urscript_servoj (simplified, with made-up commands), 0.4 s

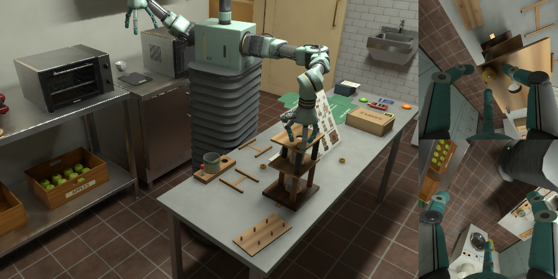R joints -29 134 68 100 -97 136 92, 364 -266 607, 0 0 -100, 0 100 0, 142, tips 0 -82 147, 71 41 147, -71 41 147. L joints 108 68 -111 62 -116 108 -136, 478 610 311, 0 0 -100, -8 -100 0, 58, tips 0 37 147, 32 -19 147, -32 -19 146. Torso joints 486. Base. Camera 1632 941 1001, -72 -47 -51, -54 84 -1
right: servoj([-0.5084, 2.3343, 1.1868, 1.7484, -1.6902, 2.3681, 1.5977])
right: rq_move(0)
right: set_thumb([0.000, -0.082, 0.147])
right: set_index([0.071, 0.041, 0.147])
right: set_middle([-0.071, 0.041, 0.147])
left: servoj([1.8787, 1.1783, -1.9416, 1.0748, -2.0308, 1.8789, -2.3745])
left: rq_move(150)
left: set_thumb([0.000, 0.037, 0.147])
left: set_index([0.032, -0.019, 0.147])
left: set_middle([-0.032, -0.019, 0.146])
set_torso([0.486])
set_base([0.000, 0.000, 0.0000])

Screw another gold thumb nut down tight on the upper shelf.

left: servoj([1.9543, 1.1634, -1.9645, 1.0552, -2.0672, 1.9628, -2.4255])
left: set_middle([-0.033, -0.018, 0.147])
set_base([0.000, 0.000, 0.0001])
